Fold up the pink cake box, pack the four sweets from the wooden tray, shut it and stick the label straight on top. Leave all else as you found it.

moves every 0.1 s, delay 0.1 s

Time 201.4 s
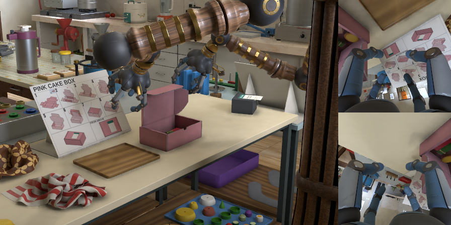C517 R516630800447579531426476437090t500446679i555500679m500555679r445500679e648618768 L453631726460578548449525418091t500555679i555500679m500445679r445500679e460558591

R501500498 L502499501
R496500491 L507499505
R490500484501499501500e492498501 L513499509499500500500
R486501480 L518500515
R486501478 L520500518e498504526
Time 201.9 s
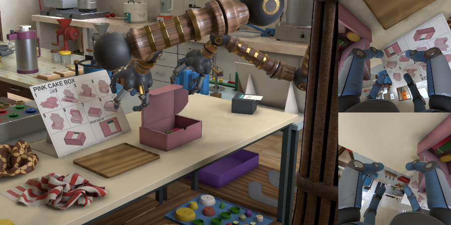C517 R514631796446578531427476436090t500446679i555500679m500555679r445500679e646618768 L456630728460578548449525418091t500555679i555500679m500445679r445500679e460559594

R488501479 L520501517
R491502480500499500500 L518502513500501501500
R495504480501496499500 L519504508499504501500
R500506479502492498500 L521506503498508502500
R505508479503487496500 L522508499496513503500
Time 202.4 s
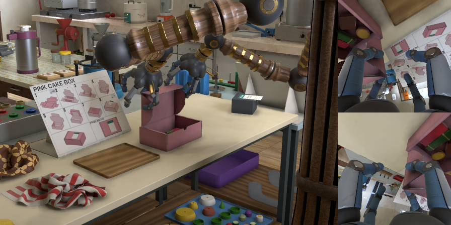C517 R507632785446579531429477434090t500446679i554500679m500555679r445500679e641619767 L466632736461579548446523419091t500555679i555501679m500445679r445500679e460561605

R508510480504482495500 L522510496494518503500
R507513482501479494500 L520512496493521500500i501498501e493476503
R506515484497478492500 L518515497493522496500i501497501e492470504
R505518487492479491500i502503500m502500499 L514518497493521491500i501496501m501501500e493470504
R505521491489481492500i502504500 L511520497493519487500e495475507
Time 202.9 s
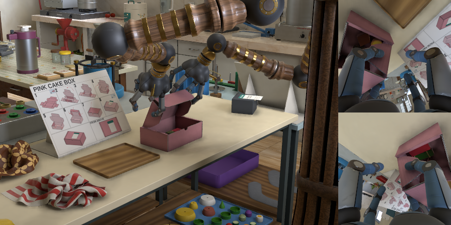C517 R511640773448585511457485411090t500446679i554498679m499555679r445500679e645614774 L478640735480584550419515443090t500555679i555502679m499445679r445500679e456549607

R504520494487484493500 L507520498495516485500i501496500m502501500e496478510
R503519495486486494500i501504500m501500500 L505519498496513485500e497483512
R503519496486488495500 L503519497497512485500i500496500
R503519497486490496500m502500501 L503518498498510486500i499497500
R502512498491494497500i499503500 L503511499499506491500i498497499e501509506
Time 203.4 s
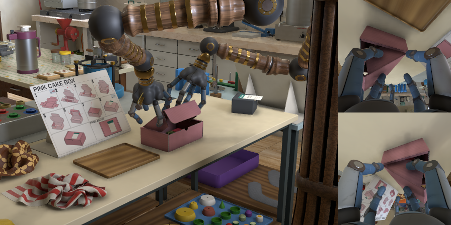C517 R512651770459589479478468408089t500446679i556500679m499555678r445500679e643610779 L482651734514589544413532463090t500555679i557500679m499446679r445500679e455542610

Lm502500500e501506505
Ri498503499 L502499499i497497499
Rm503500500
Ri497503499 Lm502499500
Li496498499
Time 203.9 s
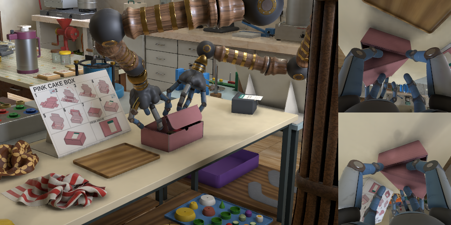C517 R513654769463588470482461410090t500446679i557501679m499555679r445500679e642609779 L482654733523588542414539468089t500555679i557499679m500446679r445500679e455544611

hold
Ri496502500 Li495498499
Rm503499501
hold
R501498500i495501499 Li495499500
R507485505m504498500 Lm501499501
R515469508501502500500
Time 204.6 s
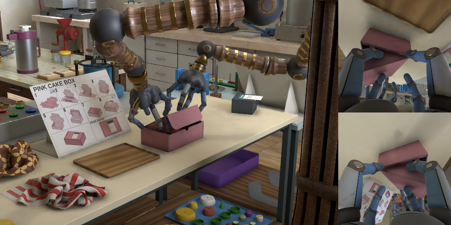C517 R513653769463588470482461410090t500446679i555501679m501555680r445500679e642609779 L482654733523588542414539467090t500555679i555499679m500446679r445500679e455544611

R523467496504511501500i497501500m499499499 Li496499499
R529474477506521502500i501499500m497500499e529518480
R531478465508528503500i503498501m497501500
R531479461510532504500
R525483462508533506500e514528458
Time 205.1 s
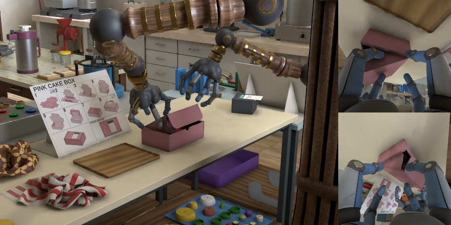C517 R528637760452588499448471420089t500446679i554500679m500554679r445500679e657619767 L483653733523588542414539467091t500555679i553500679m499444679r445500679e455544611

R515489466506532511500e512515474 Li499499500
R504498472505531515500e511501496 Lm503501499
R496504477503528518500e504493509
R492507479502526520500e493494510 Li500499500m504502499
R490508479502526521500e480500504 Lm503502499
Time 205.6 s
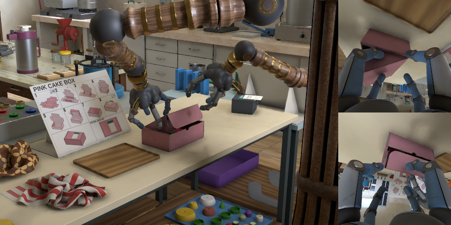C517 R530635748440572534423458452089t500446679i554500679m500555679r445500679e662621762 L482653733523588542414539467091t500555679i553500679m500444679r445500679e455544611

R489510484502522518500e476505497 Li500499500
R489515495502513510500e484506494 Lm503503500
R489517504501505504500
R491516508 Li500499500
R494512508
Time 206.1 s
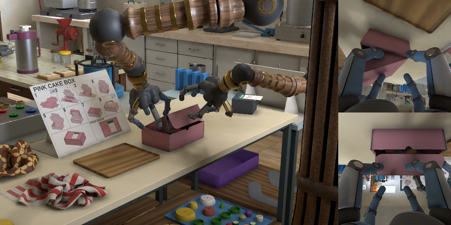C517 R523642744438557553423442472089t500446679i554500679m500555679r445500679e654623761 L482653733524588542414539467091t500555679i554500679m500445679r445500679e455544611

R495507506
R496504505 Lm502502500
R496503504 Li500498500m501502500
R498504503i501500500 L502500500499501501500
R500505501 L502500500497502504500
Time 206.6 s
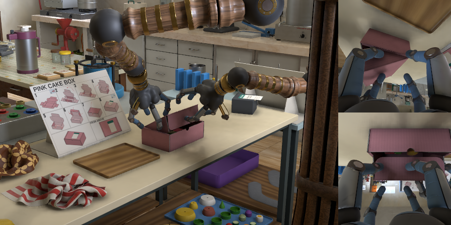C517 R520645747438558553423442472089t500446679i554500679m500555679r445500679e653623761 L482654733523588542414539467090t500555679i554501679m501445679r445500679e455544611

R502505500 L503500500495503506500
R502505499i501500500 L503500500494503506500
R502505499 L503500499494503506500i500497499
R502505499 L502500499495504507500i500499500e500485522
R502506499 L502501499494504507500i500501500
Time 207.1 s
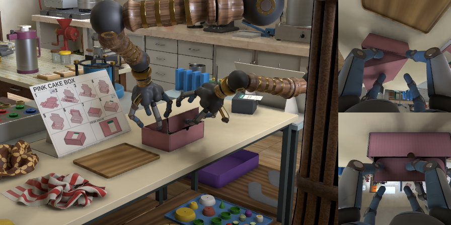C517 R521649747438558553423442472089t500446679i556499679m500555679r445500679e654623761 L483654733516593532408526470090t500555679i555498679m499445679r445500679e455537621

R502505499 L502501499494503507500
R505502497i499501500 L503501499494503506500m504502499
R509497494 L503502500494505506500
R512493492 L503503500494506507500
R513492491 L503503500494505507500m505500500
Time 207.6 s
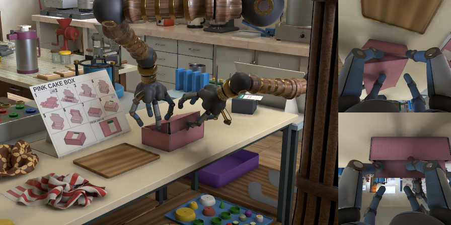C517 R523649745438557553423442472089t500446679i556500679m500555679r445500679e655623762 L483654733508597522404514474089t500555679i555500679m499447678r445500679e455532629

R514492491 L503502501494505506500
R514492491 L503502501494506506500
R511494493 L503503500494505506500m504499501
R505497496 L503504500495504505500
L502504500496503504500m503498501e506499520
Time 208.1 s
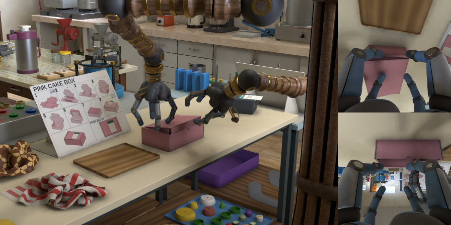C517 R530646741437557553423442472089t500446679i555500679m500555679r445500679e657622763 L484656733500599511402502482088t500555679i555500679m501447678r445500679e458529641

Re501500497 L502504500496503503500e506498518
L502504500496503503500m502497501
L503504500496502504500
L502503500497502503500
R501499499 L502504499m501497501
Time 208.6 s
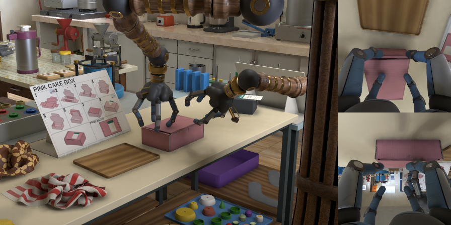C517 R529646741438557553423442472089t500446679i555500679m500555679r445500679e658622763 L485658734494600504401495487088t500555679i555500679m502447678r445500679e460528649

L501505499m500496501
Lm500496502
L501501499
Lm500495502
Lm500495501
hold
Lm499494501
L501501500500500501500
hold
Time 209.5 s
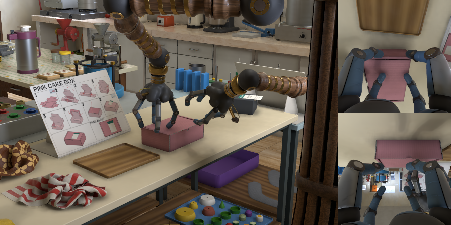C517 R530646741438557553423442472089t500446679i555500679m500555679r445500679e658622763 L485659733494600503401495488089t500555679i555500679m501447679r445500679e461529650

hold
R509485508505496497500t500504500i495500500m500495500r505500500 L501484499m499494501
R519473517511492493500t500510500i490500500m500489500r510500500e510481526 L498468496501500499500t500497500i497500500m499500501r503500500e497477490
R529480527517487488500t500511500i488500500m500488500r512500500e529476525 L488469484506501495500t500492500i492500500m500511499r508500500e490474467
R537494534521484485500t500511500i488500500m500487500r512500500e549474518 L478480472510502491500t500488500i488500500m500513499r512500500e484488440
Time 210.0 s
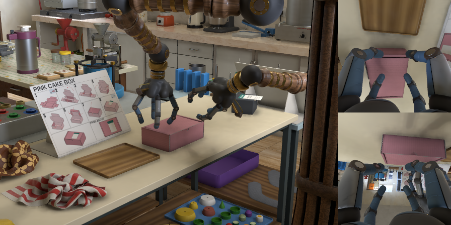C517 R533640745437556554422449463081t500450679i551500679m500550679r449500679e660617768 L484653733495600504401495488092t500554679i554500679m500442680r446500679e460523648

R539499535523483484500t500511500i488500500m500487500r512500500e558472512 L472487464512503488500t500488500i488500500m500514499r512500500e484503423
R537500534522483484500t500511500i488500500m500487500r512500500e558471506 L470489462513503486500t500488500i488500500m500513500r512500500e489511418
R535501534521484485500t500511500i488500500m500488499r512500500e555470502 L473492466512502488500t500488500i488500500m500512500r512500500e495515428
R535501533520485486500t500504501i495500500m500494500r505500500e551469498 L480494475510501491500t500488500i488500500m500512500r512500500e500521444
R534501532520486486500t500504501i494500500m500495500r506500500e541461509 L486496482507501493500t500498499i497500499m500503499r503500499
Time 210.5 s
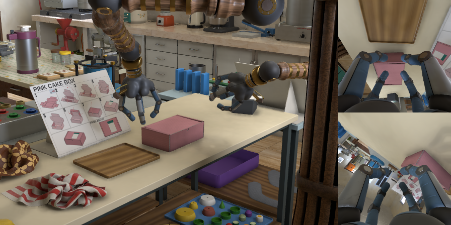C517 R553639764436552556432495427044t500468679i533500679m500531679r467500679e690601775 L471645716515596524402517494054t500536679i538500679m500462679r462500679e454522610

R534501531519486486500t500502499i496500498m500496498r504500498e529447524 L491497489504501496500t500499500i499500500m500501500r501500500
R533501532519486486500t500502500i499500500m500499500r501500500e524442526 Lt500497500i495500500m500505500r505500500
R533501532519485487500t500503499i497500499m500497499r503500499e529448511 Lt500496500i496500500m500504500r504500500
R535500533520485486500t500507497i491500496m500491496r509500496e532452502 Lt500496500i495500500m500505500r505500500
R538500533521485485500t500501500i499500500m500500501r501500500e535457492 Lt500496498i494500497m500506497r507500497
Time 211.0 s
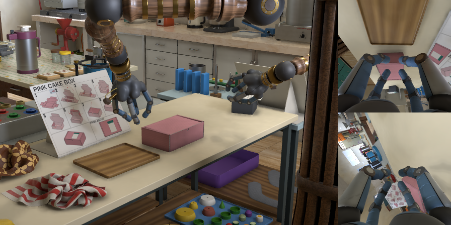C517 R571639782433548556459540418035t500472679i528500678m500527679r472500678e710574782 L467644712522593531403524497039t500529679i530500679m500470679r470500679e455528598

R540501535523483485500t500502499i497500499m500497499r503500499e540463479 Lt500491496i487500494m500513494r514500494
R543502538526482484500t500497502i504500503m500505503r496500503e539465475 Lt500499500i498500499m500502499r502500499
R545503539528482483500m500504501e532466478 Lt500498500i496500499m500504499r504500499
R546504540528482483500e523467483 Lt500505503i507500504m500494504r493500504
R546504540528482484500i501500500m500502500e517469487 Lr494500503
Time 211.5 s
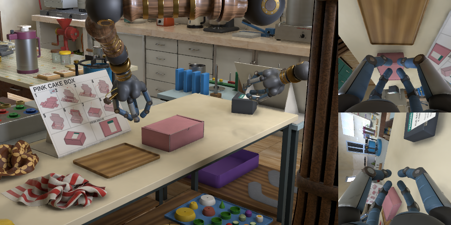C517 R594640803429543555503581441032t500474679i526500679m500525679r475500679e730552772 L467643711522593531403524497027t500524677i522500676m500477676r479500676e455528598

R546504540528482484500r499500500e514472489
R545504539528482483500e509476493
R544503538528482484500e503477500
R543503537527483484500e499481504
R543503537527483484500e498487504
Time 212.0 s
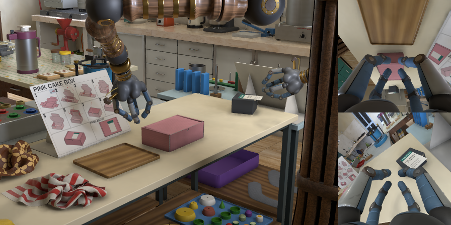C517 R619643825423538551543590498034t500473679i527500679m500527679r473500679e737536767 L467643711522593530403524497034t500527679i527500679m500473679r473500679e455528598

R539505535526484485500e496495506
R530510531522486487500e493504509
R514519525516490491500e491518510
R494530517508495496500e488535510
R485531508e488535509
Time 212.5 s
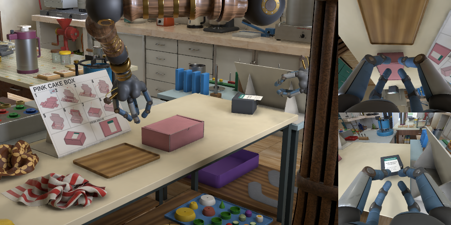C517 R636648844419537545557567548034t500473679i527500679m500527679r473500679e734535771 L467643712522593530403524497034t500527679i527500679m500473679r473500679e455528598

R489516502
R497503498500501499500
hold
hold
hold
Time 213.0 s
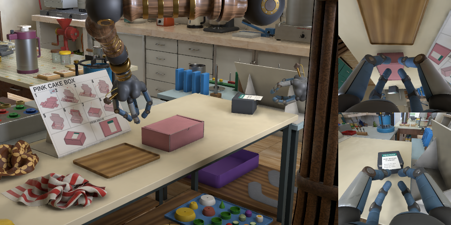C517 R632657846419537545557565549034t500473679i527500679m500527679r473500679e731544774 L467643712522593530403524497034t500527679i527500679m500473679r473500679e455528598

hold
hold
hold
hold
hold
hold
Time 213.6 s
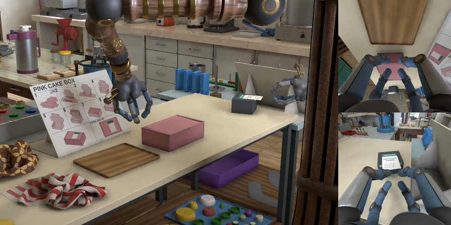C517 R632657846419537545557566549034t500473679i527500679m500527679r473500679e731544774 L467643712522593530403524497034t500527679i527500679m500473679r473500679e455528598

R500498498 L500500498
L499500497
hold
hold
hold
R490503504500499500500
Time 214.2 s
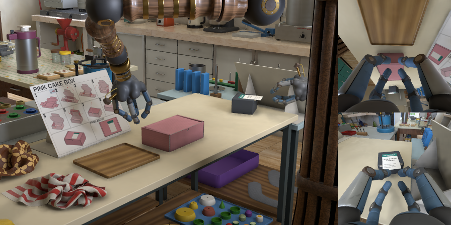C517 R632657846419537545557566549034t500473679i527500679m500527679r473500679e731544773 L467643711522593530403524497034t500527679i527500679m500473679r473500679e455528598

R480508509500498500500
R476510510500498500500
R477509509500499500500 L500500499
R480506507500499500500
R483502505
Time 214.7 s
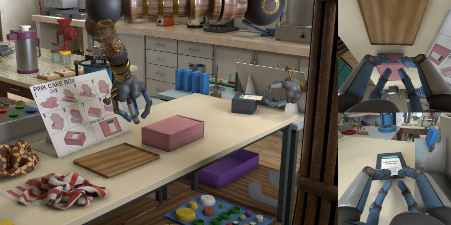C517 R621662851417537542555566551034t500473679i527500679m500527679r473500679e724549780 L467644711522593530403524497034t500527679i527500679m500473679r473500679e455528598

R485500504
R486500503
R492500502
hold
R500499499
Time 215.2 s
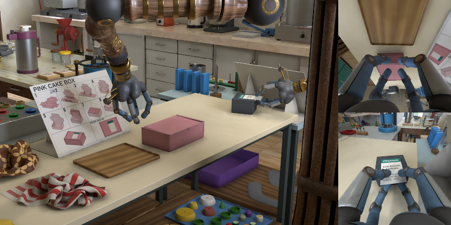C517 R615663853417537542555566551034t500473679i527500679m500527679r473500679e720552783 L467644711522593530403524497034t500527679i527500679m500473679r473500679e455528598

Rt500503500i498500500m500498500r503500500
Rt500505500i495500500m500496500r505500500
Rt500506500m500496500r505500500
Rt500506500i495500500m500495500r506500500
Rt500506500i495500500m500495500r506500500
Rt500506500i495500500m500495500r506500500
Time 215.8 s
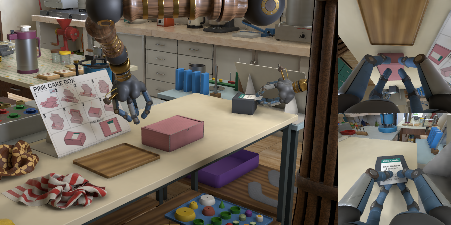C517 R615663853417537542555566551022t500480679i522500679m500522679r479500679e720552783 L467644711522593530403524497034t500527679i527500679m500473679r473500679e455528598

Rt500506500i495500500m500495500r506500500
Rt500506500i495500500m500495500r506500500
Rt500506500i495500500m500495500r506500500
Rt500506499i494500500m500494500r507500499
Rt500500499i494500500m500494500r508500499
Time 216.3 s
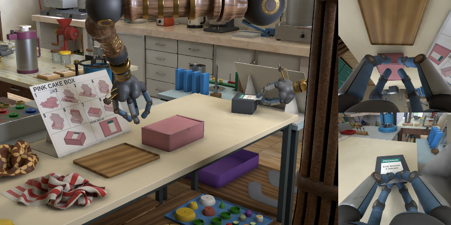C517 R615663853417537542555566551007t500488680i514500680m500515680r486501681e720552783 L467643711522593530403524497034t500527679i527500679m500473679r473500679e455528598

Ri494500499m500499499r504499498
Rt500505497i495500497m500495497r507499496
Rt500511495i489500493m500490494r514500492
Rt500515493i483500489m501483490r521500487
Rt500515492i481500488m501482489r523500486
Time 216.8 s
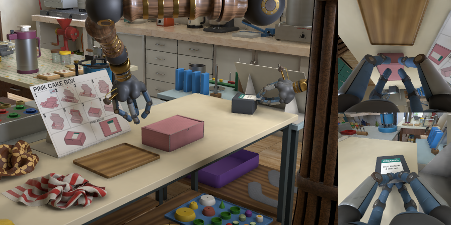C517 R615662853417537542555566551003t500489679i512500679m499512679r488500680e720552783 L467644711522593530403524497034t500527679i527500679m500473679r473500679e455528598

Rm500482489r521500487
hold
hold
R505499498
R509499496
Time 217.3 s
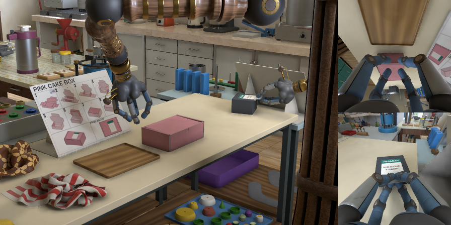C517 R614662853417537542555566551001t500490679i511500679m500511678r489501680e720552783 L467644711522593530403524497034t500527679i527500679m500473679r473500679e455528598

R513499495
R516498494
R517497494
R514497494
Rt500512493i485500491m500486492r517499490
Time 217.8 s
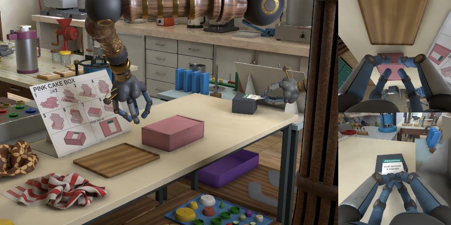C517 R621661851417537542555566551001t500490679i511500679m500511678r490501679e723550781 L467643711522593530403524497034t500527679i527500679m500473679r473500679e455528598

R500499499t500510495i488500493m500488494r514499492
R499499499t500510494m500488493
L500500499
hold
hold
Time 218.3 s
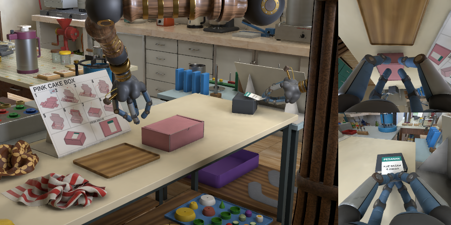C517 R621662851417537542555566551001t500490679i511500679m500511678r490501679e723549781 L467644711522593530403524497034t500527679i527500679m500473679r473500679e455528598

hold
R500499499
hold
hold
R505489497
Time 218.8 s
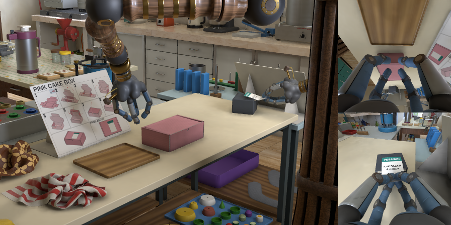C517 R621662851417537542555566551001t500490679i511500679m500511678r490501679e723549781 L467644711522593530403524497034t500527679i527500679m500473679r473500679e455528598

R510478495
R512474495t500511494i487500492r515500491
R515474493t500512493i485500490m500486491r517500489
R516470493500500499500t500510495i487500493m500488493r515499491
R518467493499500497500
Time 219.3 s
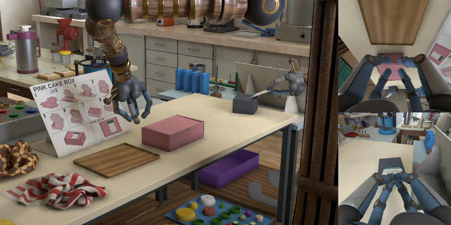C517 R628649849418538542557565550001t500491679i511501679m500511678r489501680e729536777 L467643711522593530403524497034t500527679i527500679m500473679r473500679e455528598

R517465491498499497500
R514467489498500497500t500511494i486499491m500486492r517499490e507461491
R499478483498501497500t500512493i484499490m500484491r519499489e510482487
R483489477499502498500t500511494i486499491m500486492r517499490
R473497474t500509495i488499493m500488493r515499491e513519484 Le499501502
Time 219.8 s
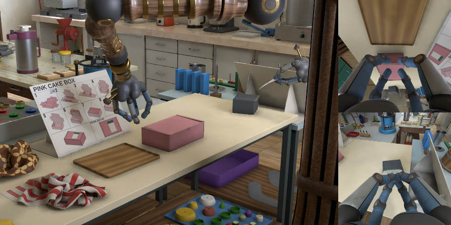C517 R631635842421545542561563548001t500491679i511501679m500511678r489501680e734521772 L467643711522593530403524497034t500527679i527500679m500473679r473500679e455528598

R471500474499502500500e506518493
R471500475499502500500e500512501
R471500476500502499500e492503512
R471501475500502499500e480492527 Le499502501
R469500474499503499500e472488535 Le499501501
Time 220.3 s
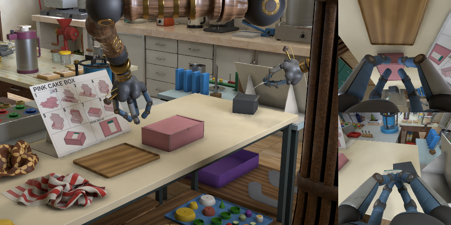C517 R614636828423546545564563544001t500491679i511501679m500512678r489501680e734526772 L467643711522593530403524497034t500527679i527500679m500473679r473500679e455528598

R468501472499503499500e470493534
R467501471499503499500e470501531 Le500502502
R467501471499503498500e474511526
R467501471499503498500e477518521
R467501471499503499500e478523519
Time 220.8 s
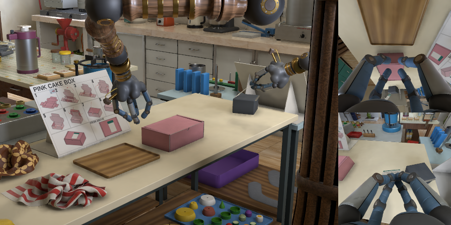C517 R597637814427549548568562539001t500491679i511501679m500512678r489501680e722526785 L467644711522593530403524497034t500527679i527500679m500473679r473500679e455528598

R466501471500503499500e475528519
R466500471500503499500
R466501471499503499500
R466501471499503499500
R466501471499503499500
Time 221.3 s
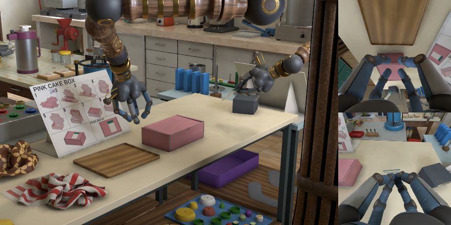C517 R579638799431551552571561534001t500491679i511501679m500512678r489501680e707540796 L467644711522593530403524497034t500527679i527500679m500473679r473500679e455528598

R466501471499503499500e460536514
R466500471499503499500e459539510
R467501471500503499500
R466501471500503499500
R466501471499503500500 L503499502499500500500
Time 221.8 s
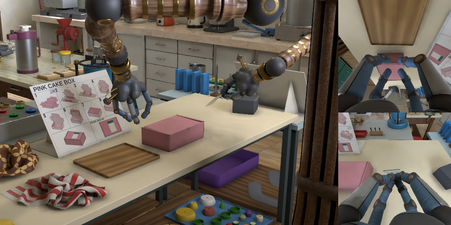C517 R560639783435553554574560530001t500491679i511501679m500512678r489501680e685560803 L467644711522593530403524497034t500527679i527500679m500473679r473500679e455528598

R467501472499503500500e455539496 L510499513497500501500
R467501472499503499500e455540492 L519499526493500502500e497501541
R467501472499503499500e452537490 L529498540489500504500e499518555
R467501473500503499500e452535487 L534498546488500504500e503534559
R467501472500503499500e453533484 L529499539490500504500e505528554
